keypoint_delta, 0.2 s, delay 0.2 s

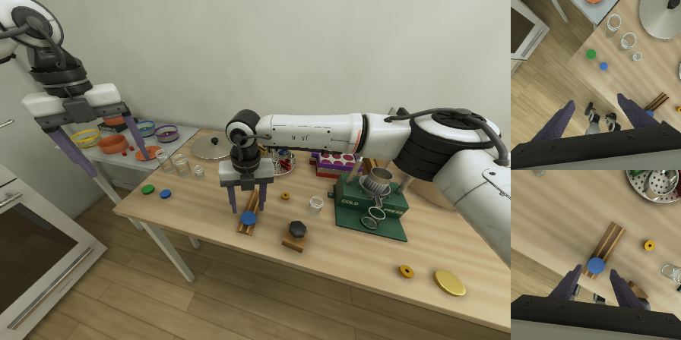R -22 422 311, 0 100 0, 99 0 11, 68. L -332 262 326, 0 100 0, 82 0 58, 103. Base. Head 0 41. Camera 499, 0 66 75, 100 0 0

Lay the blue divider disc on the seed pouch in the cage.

R501512499499500501499500501 L500500500 B500500500
